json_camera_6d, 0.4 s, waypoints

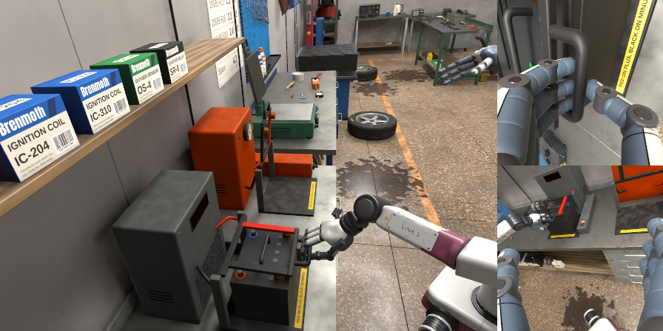R 708 -307 1076, -88 47 8, -1 -18 98, 126, tips 0 -75 145, 23 74 147, 0 74 147, -23 74 147. L 177 255 926, -58 62 53, 78 61 14, 7, tips 0 12 144, 23 -12 146, 0 -12 146, -23 -12 146. Camera 1730, -9 -87 -49
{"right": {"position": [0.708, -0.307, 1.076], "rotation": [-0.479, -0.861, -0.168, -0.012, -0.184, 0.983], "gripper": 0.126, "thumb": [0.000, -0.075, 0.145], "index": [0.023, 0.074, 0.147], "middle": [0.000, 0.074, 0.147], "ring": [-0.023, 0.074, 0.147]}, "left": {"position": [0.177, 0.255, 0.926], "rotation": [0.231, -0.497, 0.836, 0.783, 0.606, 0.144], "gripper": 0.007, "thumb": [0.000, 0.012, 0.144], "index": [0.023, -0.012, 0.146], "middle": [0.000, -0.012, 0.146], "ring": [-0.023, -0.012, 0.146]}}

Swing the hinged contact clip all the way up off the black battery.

{"right": {"position": [0.709, -0.307, 1.075], "rotation": [-0.479, -0.862, -0.168, -0.012, -0.185, 0.983], "gripper": 0.126, "thumb": [0.000, -0.075, 0.145], "index": [0.023, 0.074, 0.147], "middle": [0.000, 0.074, 0.147], "ring": [-0.023, 0.074, 0.147]}, "left": {"position": [0.172, 0.203, 0.897], "rotation": [0.230, -0.497, 0.837, 0.782, 0.606, 0.145], "gripper": 0.000, "thumb": [0.000, 0.000, 0.139], "index": [0.023, -0.004, 0.144], "middle": [0.000, -0.004, 0.143], "ring": [-0.023, -0.004, 0.143]}}
